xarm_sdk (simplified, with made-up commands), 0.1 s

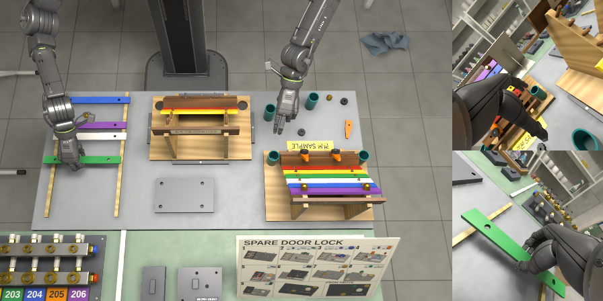R 621 -261 66, 0 0 -100, 100 0 0, 21, tips 13 19 106, 18 52 105, 3 53 105, -8 34 55, -18 33 50. L 513 371 152, 10 0 -100, -98 20 -10, 81, tips 13 11 103, 20 -89 104, 6 -90 105, -8 -33 56, -18 -33 50. Base. Camera 1011 195 1246, -34 1 -94, 1 100 0
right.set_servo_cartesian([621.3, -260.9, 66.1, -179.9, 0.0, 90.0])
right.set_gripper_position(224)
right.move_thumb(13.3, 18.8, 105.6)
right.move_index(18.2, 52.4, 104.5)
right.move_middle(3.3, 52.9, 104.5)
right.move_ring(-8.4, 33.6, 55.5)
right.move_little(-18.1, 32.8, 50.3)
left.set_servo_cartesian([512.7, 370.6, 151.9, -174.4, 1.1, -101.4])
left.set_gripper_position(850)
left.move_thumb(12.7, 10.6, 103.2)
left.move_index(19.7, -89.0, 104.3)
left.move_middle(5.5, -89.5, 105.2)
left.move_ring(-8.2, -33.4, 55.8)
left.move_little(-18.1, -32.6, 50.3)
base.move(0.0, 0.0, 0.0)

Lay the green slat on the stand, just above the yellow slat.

right.set_servo_cartesian([621.9, -263.9, 64.6, -179.9, -0.2, 90.0])
right.set_gripper_position(68)
right.move_thumb(14.0, 25.6, 104.5)
right.move_index(17.9, 47.2, 102.9)
right.move_middle(3.4, 51.3, 104.5)
right.move_ring(-8.4, 33.6, 55.7)
right.move_little(-17.8, 33.0, 49.8)
left.set_servo_cartesian([513.4, 367.4, 152.8, -174.5, 1.2, -101.4])
left.move_thumb(12.6, 10.3, 103.3)
left.move_index(19.7, -89.0, 104.2)
left.move_ring(-8.3, -33.4, 55.6)
left.move_little(-18.0, -32.6, 50.3)
base.move(-5.2, 16.0, 0.0)
